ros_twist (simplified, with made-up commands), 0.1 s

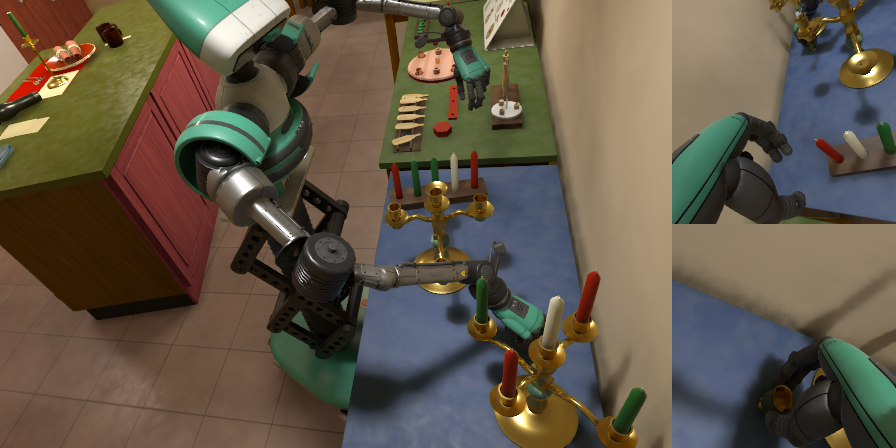R 600 -279 38, 0 1 -100, 94 -34 0, 25, tips 15 23 124, 24 62 126, 6 64 125, -10 40 66, -21 39 59. L 479 306 275, 0 0 -100, -50 86 0, 42, tips 16 -18 124, 23 -75 125, 6 -75 125, -10 -40 66, -21 -39 60. Base. Camera 503 -861 1022, -29 65 -70, 96 20 -22

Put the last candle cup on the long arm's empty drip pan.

right_twist: {linear: {x: 0.000, y: 0.000, z: 0.000}, angular: {x: 0.00, y: 0.00, z: 0.00}}
right_gripper: {position: 0.009}
right_thumb: {thumb_x: 0.000, thumb_y: 0.000, thumb_z: 0.000}
right_index: {index_x: 0.000, index_y: 0.000, index_z: 0.000}
right_middle: {middle_x: 0.000, middle_y: 0.000, middle_z: 0.000}
right_ring: {ring_x: 0.000, ring_y: 0.000, ring_z: 0.000}
right_little: {little_x: 0.000, little_y: 0.000, little_z: 0.000}
left_twist: {linear: {x: 0.000, y: 0.000, z: 0.000}, angular: {x: 0.00, y: 0.00, z: 0.00}}
left_gripper: {position: 0.042}
left_thumb: {thumb_x: 0.000, thumb_y: 0.000, thumb_z: 0.000}
left_index: {index_x: 0.000, index_y: 0.000, index_z: 0.000}
left_middle: {middle_x: 0.000, middle_y: 0.000, middle_z: 0.000}
left_ring: {ring_x: 0.000, ring_y: 0.000, ring_z: 0.000}
left_little: {little_x: 0.000, little_y: 0.000, little_z: 0.000}
cmd_vel: {linear: {x: 0.000, y: 0.000}, angular: {z: 0.00}}
